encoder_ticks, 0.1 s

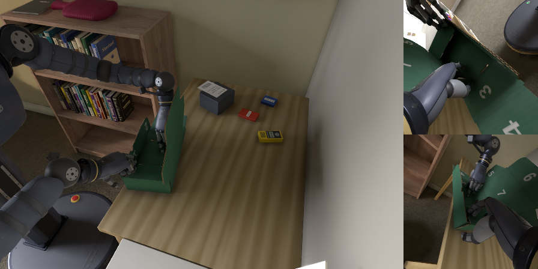R joints 67 30 -89 113 49 -43 18, 441 60 854, 16 14 -98, 30 94 18, 55, tips 15 12 125, 23 82 126, 6 81 125, -10 40 66, -22 39 59. L joints 22 46 -19 93 76 -83 -78, 495 311 793, 20 14 -97, 0 99 14, 24, tips 15 -56 118, 14 -124 114, 3 -67 121, -13 -81 122, -27 -90 109. Torso joints 662. Base. Camera 802 -321 1505, -19 68 -71, 97 26 -1
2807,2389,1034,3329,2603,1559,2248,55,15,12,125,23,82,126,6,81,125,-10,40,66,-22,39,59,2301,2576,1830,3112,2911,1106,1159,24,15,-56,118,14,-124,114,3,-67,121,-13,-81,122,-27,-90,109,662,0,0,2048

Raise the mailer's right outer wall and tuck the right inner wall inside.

2880,2360,982,3233,2825,1622,2024,54,15,12,125,24,82,126,7,79,125,-10,40,66,-21,39,59,2303,2563,1791,3087,2858,1109,1160,9,18,-58,118,18,-118,118,4,-60,120,-13,-81,122,-27,-91,108,659,0,0,2048
